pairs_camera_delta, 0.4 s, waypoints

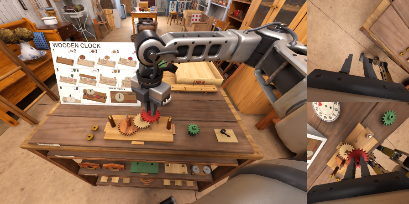R -10 29 405, 0 71 71, 79 43 -43, 15. L -505 118 276, 0 71 71, 91 -30 30, 32. Base. Head -23 45. Camera 466, 0 -71 -71

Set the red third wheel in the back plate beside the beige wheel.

R: position x=+0 y=+11 z=+12 rotation rx=+0.0 ry=+0.3 rz=-0.4 grip=-14 | L: position x=+0 y=+0 z=+0 | base forward=+0 left=+0 turn_left=+0.0 | head pan=+0.1 tilt=+0.0
